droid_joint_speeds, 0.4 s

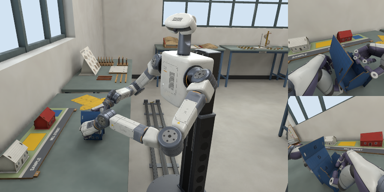R joints 13 45 -35 118 26 -34 80, 525 -106 75, 23 76 -60, 97 -19 13, 6, tips 19 31 102, 18 61 108, 6 43 74, -10 40 66, -21 39 60. L joints 52 28 -65 93 60 -46 43, 566 -36 59, -19 -52 -83, -92 38 -3, 19, tips 17 -23 106, 17 -70 108, 6 -43 74, -10 -40 66, -21 -39 60. Torso joints 691. Base. Camera 721 1020 673, -37 -86 -36, -92 39 2

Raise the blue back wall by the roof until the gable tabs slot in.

[0.00, 0.00, 0.00, 0.00, 0.00, 0.00, 0.00, 0.87, 0.000, 0.000, 0.000, 0.000, 0.000, 0.000, 0.000, 0.000, 0.000, 0.000, 0.000, 0.000, 0.000, 0.000, 0.000, 0.00, -0.07, -0.02, 0.02, -0.12, -0.05, 0.11, 0.81, -0.001, -0.003, 0.002, 0.000, 0.000, 0.000, 0.000, 0.000, 0.000, 0.000, 0.000, 0.000, 0.000, 0.000, 0.000, 0.000, 0.000, 0.000, 0.000]
